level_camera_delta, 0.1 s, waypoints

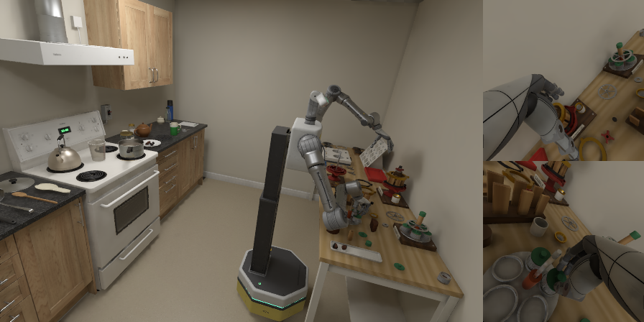R 836 862 1412, 0 100 1, 97 -1 25, 22, tips 15 30 134, 26 68 135, 6 69 135, -11 45 63. L 1074 529 1786, 0 100 0, -84 0 54, 104, tips 9 10 133, 25 -112 135, 7 -113 135, -11 -113 131. Base. Camera 1772, 3 37 93, 100 -9 0

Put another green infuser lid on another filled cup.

R520490360499501500511t499496500i500507500m501506500r500499508 L500500499500500500500t500500500m500500500 B499500500
